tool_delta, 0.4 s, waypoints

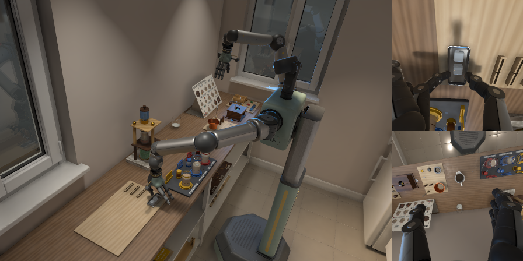R 244 636 1826, 0 100 0, -51 0 -86, 126, tips 0 -75 145, 23 74 147, 0 74 147, -23 74 147. L -129 1139 1156, 0 100 0, -88 0 47, 25, tips 0 22 145, 23 -103 129, 0 -21 146, -23 -97 134. Base. Camera 1198, 5 52 85, 100 -9 0

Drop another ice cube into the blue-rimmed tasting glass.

R500500500r500500500 L500500503500500497501t500500500i500500500m500500500r500495496 B500500500
